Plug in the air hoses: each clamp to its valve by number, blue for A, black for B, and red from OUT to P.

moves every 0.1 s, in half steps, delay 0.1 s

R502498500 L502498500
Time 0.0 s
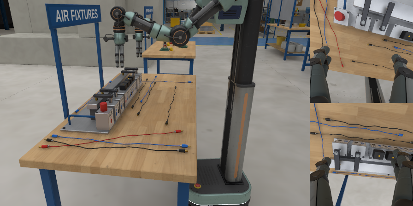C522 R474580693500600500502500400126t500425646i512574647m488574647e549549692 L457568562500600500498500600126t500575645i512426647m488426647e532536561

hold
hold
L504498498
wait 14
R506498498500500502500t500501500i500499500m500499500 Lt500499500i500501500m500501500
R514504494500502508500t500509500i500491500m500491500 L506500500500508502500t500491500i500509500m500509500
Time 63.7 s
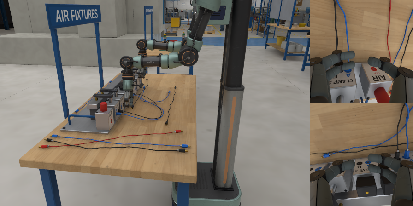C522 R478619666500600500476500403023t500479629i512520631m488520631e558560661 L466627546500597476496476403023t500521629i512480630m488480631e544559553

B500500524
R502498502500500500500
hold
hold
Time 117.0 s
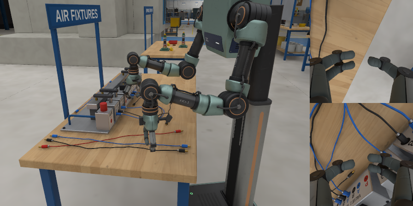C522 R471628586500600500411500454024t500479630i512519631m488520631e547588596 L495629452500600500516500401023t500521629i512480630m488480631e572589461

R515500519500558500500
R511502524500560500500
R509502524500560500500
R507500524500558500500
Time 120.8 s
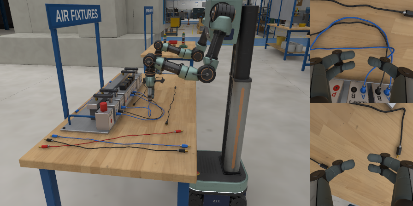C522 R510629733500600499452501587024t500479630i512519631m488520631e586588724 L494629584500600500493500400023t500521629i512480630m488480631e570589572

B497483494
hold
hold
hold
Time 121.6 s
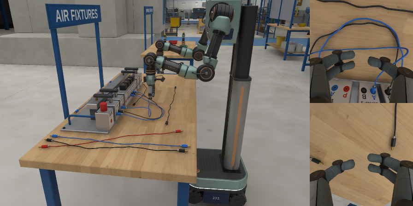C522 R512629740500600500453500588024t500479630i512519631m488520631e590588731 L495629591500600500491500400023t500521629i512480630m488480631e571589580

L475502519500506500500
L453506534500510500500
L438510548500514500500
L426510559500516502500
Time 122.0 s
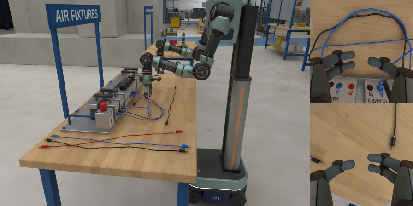C522 R513629740500600500453500588024t500479630i512519631m488520631e590588731 L487631596501600500486500401023t500521629i512480630m488480631e566588585

L422510561500518502500
L424508561500518502500
L430508555498516502500
L445506542500512502500
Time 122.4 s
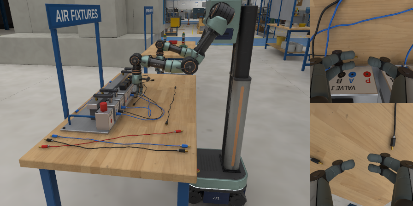C522 R513629740500600500453500588024t500479630i512519631m488520631e590588731 L471633608500600500474500403023t500521629i512480630m488480631e552581597

L467502527500508502500
L484500513
hold
hold
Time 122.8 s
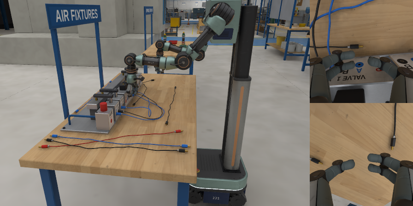C522 R513629740500600500453500588024t500479630i512519631m488520631e590588731 L464634613500600499469499405023t500521629i512480630m488480631e544575602

hold
L502510498500496500500
L504524498500494500500
L506544498502490500500
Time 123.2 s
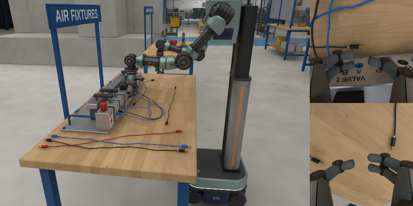C522 R513629740500600500453500588024t500479630i512519631m488520631e590588731 L464636613500600500471499404023t500521629i512480630m488480631e544575602

L506558500502488500500
L506560500500488500500
L504548500500492500500
L506534498
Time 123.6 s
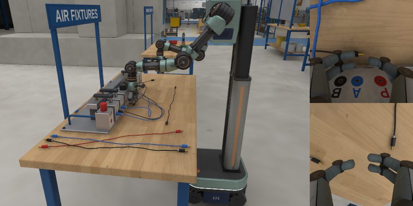C522 R513629740500600500453500588024t500479630i512519631m488520631e590588731 L465647613500600500478500402023t500521629i512480630m488480631e543575602

L510518496
L520506495
L530500493
L540500491
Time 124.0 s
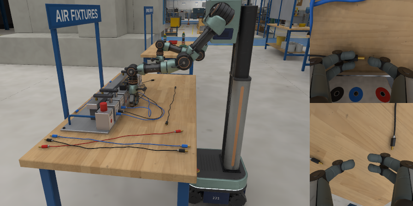C522 R513629740500600500453501588024t500479630i512519631m488520631e590588731 L467651613500600500479500402023t500521629i512481630m488481630e544576602

L542500491i500500501
L538498491
L530492493m500499501
L518482495
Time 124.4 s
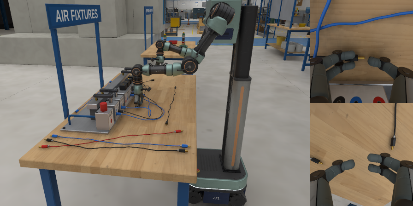C522 R513629740500600500453500588024t500479630i512519631m488520631e590588731 L475651611500600500479500402023t500521629i512481631m488481630e553582601

L508472498
L504472498
L502476498
L502484500
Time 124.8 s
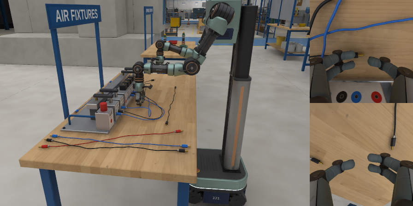C522 R513629740500600500453500588024t500479630i512519631m488520631e590588731 L476646611500600500479500402023t500521629i512480631m488480631e555583600

L502492500
hold
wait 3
L500498500
hold
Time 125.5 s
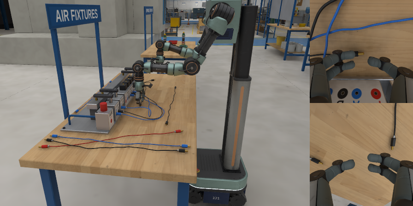C522 R513629740500600500453500588024t500479630i512519631m488520631e590588731 L476645611500600500479500402023t500521629i512480631m488480631e555583600

hold
hold
R492500510 L502488498
R481504525 L502476498
R464510543 L502462500500494500500
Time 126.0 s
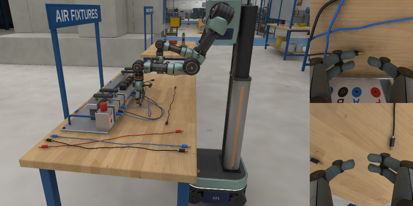C522 R511630741500600500453500588024t500479630i512519631m488520631e589588732 L476643611500600500479500402023t500521629i512480631m488480631e555583600

R452514560 L504456504500488500500
R446514568 L502462508500474502500
R446514568 L504472512500460502500
R458510552 L504482514500450502500
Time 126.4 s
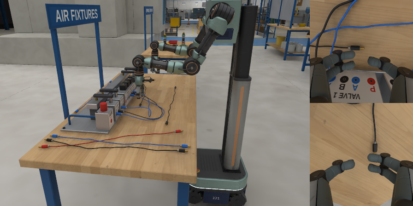C522 R501633754501600499453501588024t500479630i512519631m488520631e580583738 L476636612499600500493500400023t500521629i512480631m488480631e556583601

R475504533 L504488514500448500500
R489500516 L504490512502446500500
L504490510502446502500
L504494510502446502500
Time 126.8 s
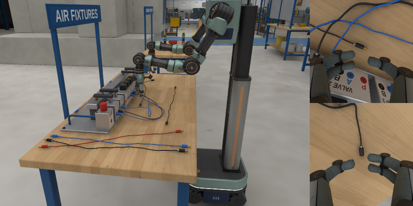C522 R496634760500600499453501588024t500479630i512519631m488520631e573579741 L477634615499600500530501405023t500521629i512480631m488480631e556583603

L502496508500446500500
L502496508500446500500
L502496508502446500500
L502498506502444500500
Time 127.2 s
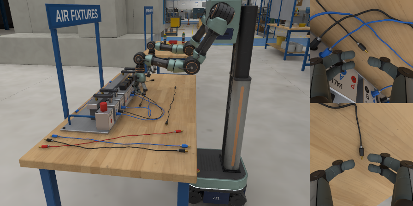C522 R496634760500600500453501588024t500479630i512519631m488520631e573579741 L477633617498600500564501423023t500521629i512480631m488480631e557583605

L502498504502444500500
L502500502500444498500
L502502502500446498500
L500504502500448498500
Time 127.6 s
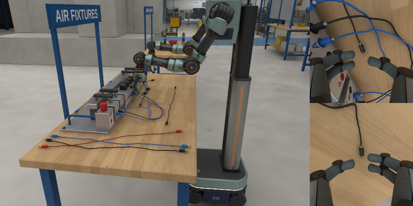C522 R496634760500600500453500588024t500479630i512519631m488520631e573579741 L477633618499600500589501455023t500521629i512480631m488480631e556583606

L500504502500452498500
L502502500500462500500
L502500500500474500500
hold
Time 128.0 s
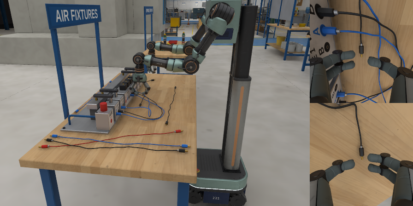C522 R496634760500600499453501588024t500479630i512519631m488520631e573579741 L477634618500600500599500484023t500521629i512480631m488480631e556582606

L502498498
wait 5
R502496498
hold
hold
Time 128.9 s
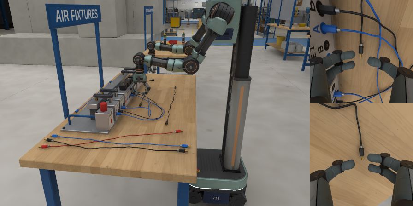C522 R496634760500600500453500588024t500479630i512519631m488520631e573579741 L477634618500600500599500487023t500521629i512480631m488480631e556583606

R502498498
hold
R502504498 L502502500
R500512498 L502512500
R500526498 L502528500
R498540498 L500544498502502500500
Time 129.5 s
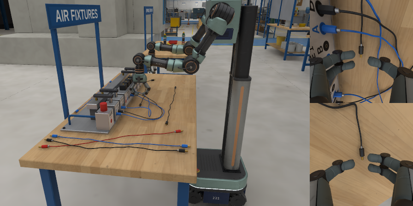C522 R496636760500600499453501588024t500479630i512519631m488520631e573579741 L477635619500600500599500487023t500521629i512480631m488480631e556583606

R498550498502500502500 L500552498
R498552498 L500552498
R500548498 L502546498500502502500
R502536498 L502536498
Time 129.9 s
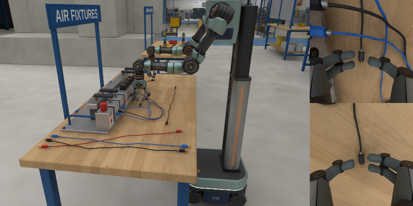C522 R495646760500600500453500588024t500479630i512519631m488520631e572579738 L477646619500600500599500486023t500521629i512480631m488480631e555582605

R502524500 L504524498
R502512500 L502512500
R502504500 L502506500
hold
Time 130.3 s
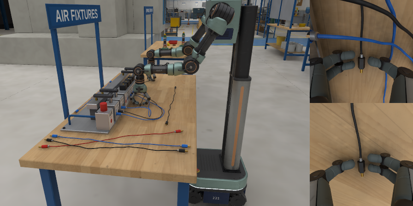C522 R495652760500600500453500588024t500479630i512519631m488520631e571579738 L477652619500600500599500485023t500521629i512480631m488480631e555582605

hold
hold
Rt500505500i500495500m500495500 Lt500495500i500505499m500506499
hold
Ri500495500m500495500 Li500505500m500505500
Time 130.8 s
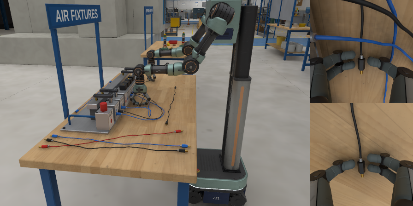C522 R495652760499600500453499588020t500481630i512518631m488518631e571579737 L477652619500600500599500485019t500519629i512482631m488482631e555582605

Rt500503500i500495500m500495500 Lt500497500i500505500m500505500
Rt500503500i500495500m500495500 Lt500497500i500505500m500505500
Rt500503500i500495500m500495500 Li500505500m500505500
Rt500498500i500495500m500500499 Lt500502500i500505500m500500499
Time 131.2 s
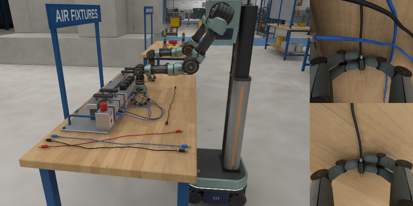C522 R495652760499600500453499588011t500485630i512512631m488513631e571579737 L477652619500600500599500485010t500515630i512488631m488488631e555582605

Ri500495499 Lt500500499i500501500m500501500
Rt500505496i500496497m500495497 Lt500497498i500502498m500503498
Rt500517490i500490493m500487493 Lt500495498
Rt500524482i500485488m500480488 Li500501499
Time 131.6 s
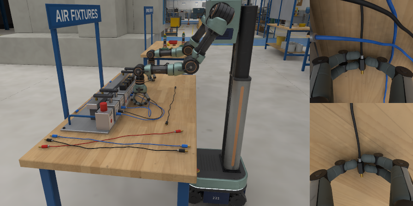C522 R495652760499600500453500588008t500485629i512508630m488512630e571579738 L477652619500600500599500485009t500515629i512490630m488489631e555582605

Rt500524482i500483488m500480487 Lm500503499
Ri500482488m500480488
Rt500523482i500481487m500479487
hold
Rt500523481
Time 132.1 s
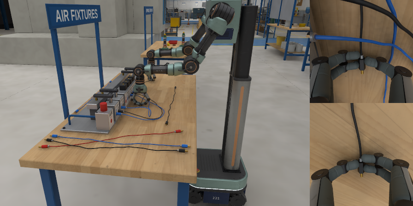C522 R495652760499600500453499588005t500487629i512508630m488511630e571579738 L477652619500600500599500485008t500514629i512490630m488489631e555582605

hold
R502496498 L500496498
R502490498 L500488498
R500478498 L502476500
R498460498 L504462504i500503499m500504499
R496446496 L504448508t500497499m500504498
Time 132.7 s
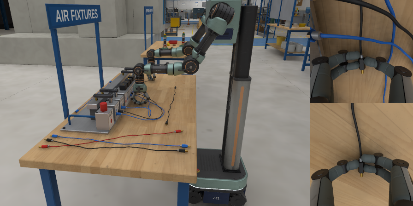C522 R495650759499600500453499588005t500488629i512508630m488511630e571579738 L477650619500600500599500485007t500514629i512490630m488489630e555583605

R492434494 L502436510t500496498
R492426492 L502428510t500495498i500504499m500505498
R492418494 L502418510t500494497i500504498m500505497
R496416494 L502416506m500506497
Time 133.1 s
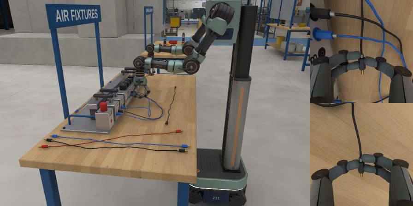C522 R493637759499600500453499588005t500488629i512508630m488511630e571579739 L477638621499600500599501485007t500514629i512491630m488490631e556583607

R500412496m500478485 L502412502t500493496i500505497m500507496
R502422498 L502422498
R502444500 L502444498
R502466500 L502466498t500492496i500506497m500508496
